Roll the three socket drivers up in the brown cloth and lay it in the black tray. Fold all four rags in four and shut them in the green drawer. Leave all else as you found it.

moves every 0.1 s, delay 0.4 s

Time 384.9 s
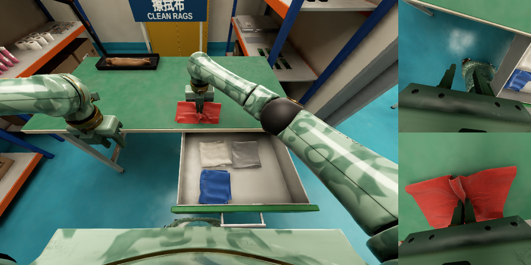C556 R501617356500600501600500500004e549563302 L429602302500600500600500501041e371527265 E500556

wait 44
R501494499
R501485499
R501474500
R501467499
R501464498499499500500
R502465497
R505466495
R509467492
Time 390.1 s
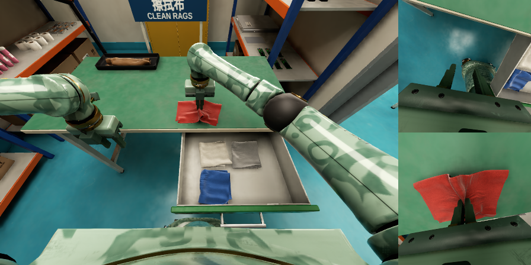C556 R502609356500600500600500500004e550561303 L429602302500600500600500501041e371527264 E500556

R512469489
R515472486
R519478482
R522485479
R525493477
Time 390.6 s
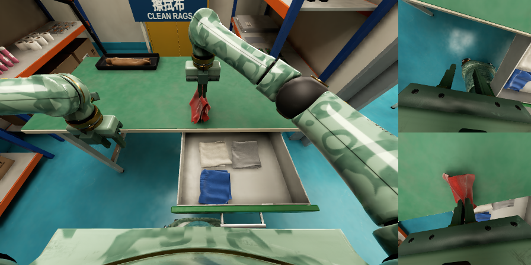C556 R504591353500600500600500501004e555552305 L429602302500600500600500501041e371527264 E500556

R526498475499500499500
R526501475
R526501475e533501491
R527501475499500499500e532502490
R527502475
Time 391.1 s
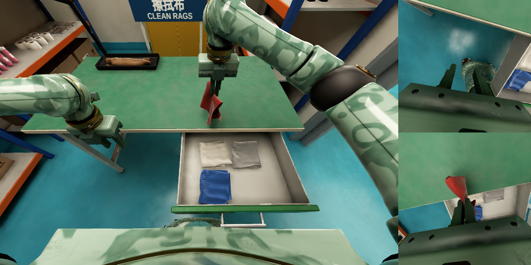C556 R515582343500600500600500501004e571547306 L429602302500600500600500501041e371527264 E500556

R526502475
R526502475
R527502475
R527503475499500499500
R527505476e526503482
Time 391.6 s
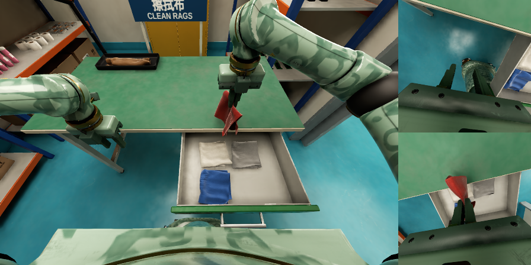C556 R529582329501600500600499501004e589547301 L429602302500600500600500501041e371527264 E500556

R527507477e525506480
R527509478500500499500e524506479
R526511478e523506478
R525513479499500499500e523507476
R526514480e522507474
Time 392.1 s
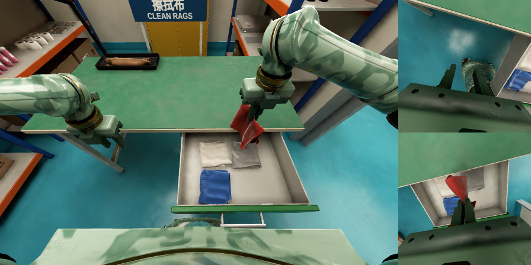C556 R544584317502600500600498501004e606547292 L429602302500600500600500501041e371527264 E500556

R525515480e521508473
R524516480500501499500e520508472
R524517480
R524518480500500499500
R523519480
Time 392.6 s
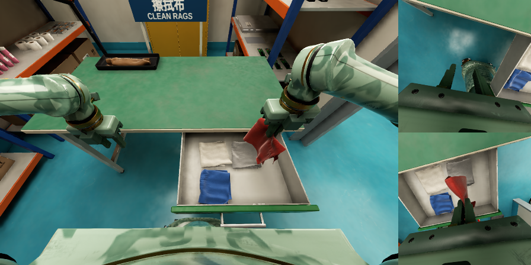C556 R558591305504600500600496501004e619551279 L429602302500600500600500501041e371527265 E500556

R521519480499500498500
R520521481
R519523481500500498500
R519524482
R517524483500500499500
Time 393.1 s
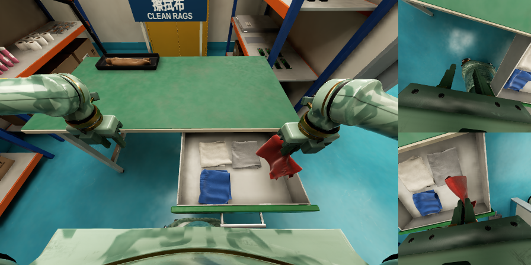C556 R571601295505600500600495501004e629553262 L429602302500600500600500501041e371527264 E500556

R513519487500500499500
R508513491
R504506495
hold
hold
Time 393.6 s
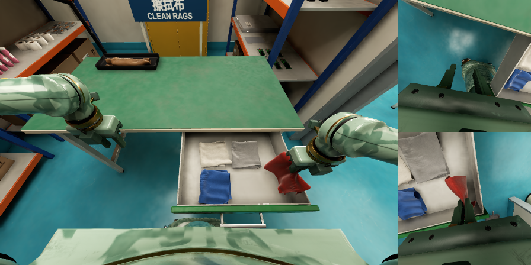C556 R581614285508600500600492501004e635551247 L429602302500600500600500501041e371527264 E500556

hold
hold
R500500500
hold
hold
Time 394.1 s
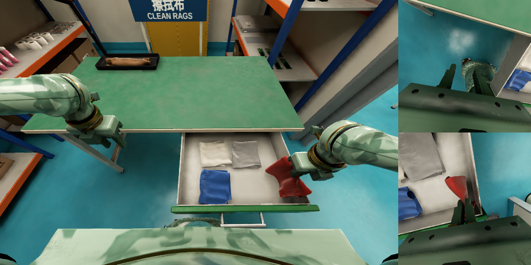C556 R582616283509600500600491501004e636550244 L429602302500600500600500501041e371527264 E500556

R499503499500500499500
R497508498500501498500
R495512497500501496500
R493514496500500496500
R491513497501500496500
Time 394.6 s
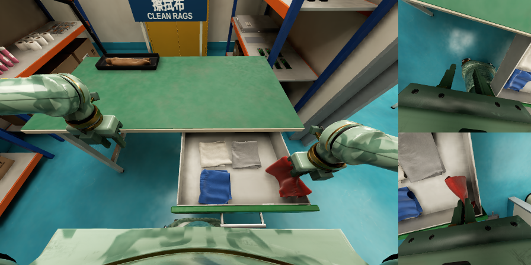C556 R582616283509600500600491501004e636550244 L429602302499600500600501501041e371527265 E500556

R489511497501500495500
R486509498500500496500
R484507499500500497500
R483506500500500497500
R484505500500500497500
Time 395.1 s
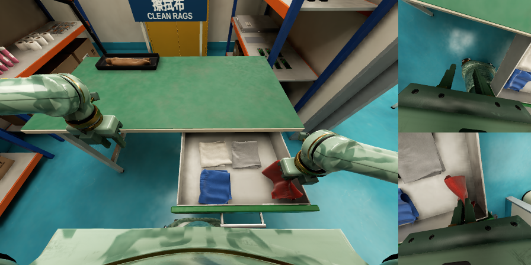C556 R579623282516599500599484500004e634557249 L429602302499600500600501501041e371527265 E500556

R484505500500500497500
R484506500500500497500
R484507500500500497500
R485508500500500496500
R485509500500500496500
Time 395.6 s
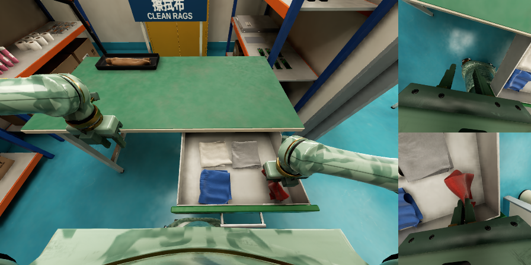C556 R570627282522598500598478500004e627568258 L429602302499600500600501501041e371527264 E500556

R486509499500500497500
R486509499500500497500
R486510500500500496500
R486511500500500496500
R487511500500499496500
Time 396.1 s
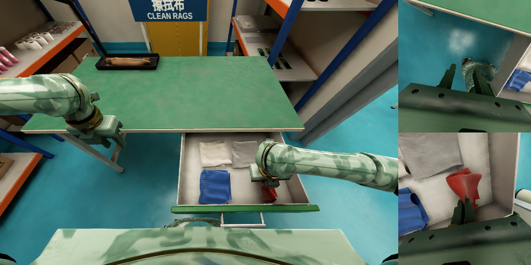C556 R562632282529596500596471500004e617575268 L429602302499600500600501501041e371527264 E500556

R488511499500499496500e482504514
R489512499501500497500e483503512
R489513500e486508505
R490514499500500500500e489511499
R493512499e492510497
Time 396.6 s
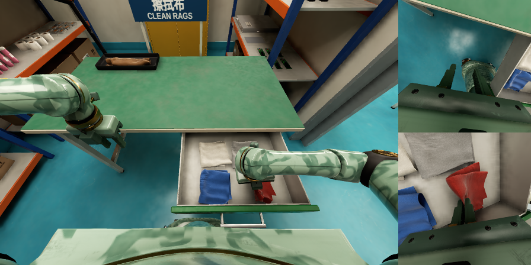C556 R554638282536593500593464501004e607580275 L429602302499600500600501501041e371527265 E500556

R496508500
hold
R499500500
hold
hold
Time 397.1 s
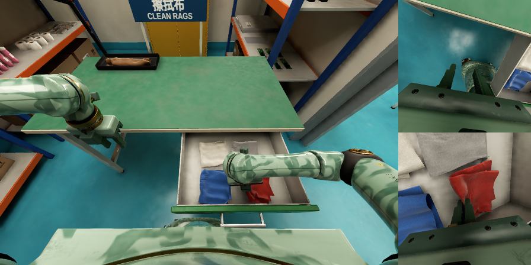C556 R550645282538593500593462500004e600584278 L429602302499600500600500501041e371527265 E500556

R500500500500500498500
R499500500500500496500e491495511
R497500500500500494500e485492517
R496500500500500493500
R496500500500500493500e480492519
R497500501500500493500e480491519
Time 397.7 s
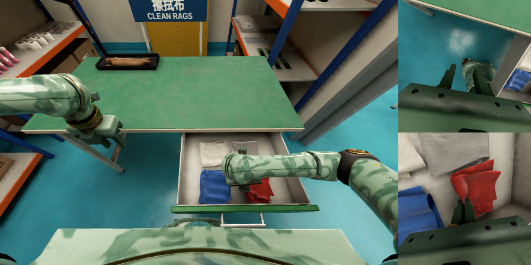C556 R549646282539592500592461500004e599585278 L429602302499600500600501501041e371527265 E500556

R498499501500500494500
R498499500500500496500e487493510
R499499500500500498500
hold
hold
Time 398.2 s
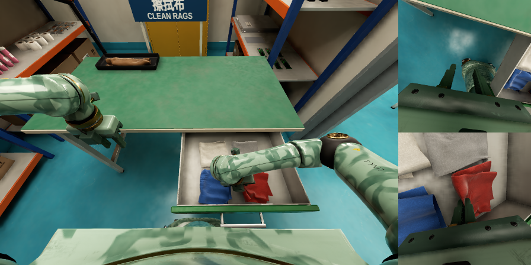C556 R547646282551586500586449500004e589580288 L429602302499600500600501501041e371527264 E500556

R500500499
hold
hold
R500500499
hold
R500500499
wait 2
R500500500500500500512
